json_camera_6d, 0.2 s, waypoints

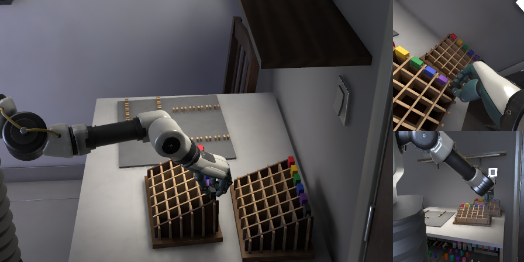R 41 147 1521, 5 81 59, 97 -17 15, 8, tips 16 35 124, 24 59 125, 5 58 126, -10 43 56, -22 42 51. Base. Camera 1067, -1 -85 -53
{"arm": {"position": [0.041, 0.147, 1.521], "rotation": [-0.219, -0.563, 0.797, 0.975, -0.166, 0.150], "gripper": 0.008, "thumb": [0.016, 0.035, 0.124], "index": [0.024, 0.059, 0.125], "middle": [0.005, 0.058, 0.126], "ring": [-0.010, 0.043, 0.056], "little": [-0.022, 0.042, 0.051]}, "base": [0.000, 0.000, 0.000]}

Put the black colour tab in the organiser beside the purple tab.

{"arm": {"position": [0.041, 0.154, 1.524], "rotation": [-0.218, -0.564, 0.797, 0.975, -0.165, 0.150], "gripper": 0.000, "thumb": [0.017, 0.051, 0.118], "index": [0.023, 0.050, 0.122], "middle": [0.006, 0.050, 0.123], "ring": [-0.010, 0.043, 0.056], "little": [-0.021, 0.042, 0.051]}, "base": [0.000, 0.000, 0.000]}
